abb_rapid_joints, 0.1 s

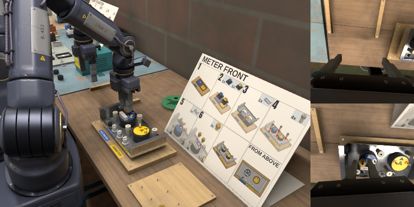R joints -72 56 -52 104 31 51 1, 387 26 91, 0 0 -100, 15 -99 0, 27. L joints -16 6 -14 124 -24 53 17, 335 238 151, 1 0 -100, 1 -100 0, 110. Torso joints 472. Base. Camera 15 -777 595, 45 74 -49, 85 -52 0
T_ROB_R: MoveAbsJ [-72.3,56.3,-51.6,103.6,31.4,50.9,0.6], vmax, fine, tool0;
T_ROB_R: g_MoveTo 26.7;
T_ROB_L: MoveAbsJ [-16.1,5.9,-14.3,124.2,-23.8,52.8,17.2], vmax, fine, tool0;
T_ROB_L: g_MoveTo 110.0;
Set_torso [472.2];
Set_base [0.0,0.0,0.0];

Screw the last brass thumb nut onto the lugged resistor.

T_ROB_R: MoveAbsJ [-73.2,55.0,-52.6,103.3,30.2,52.6,1.3], vmax, fine, tool0;
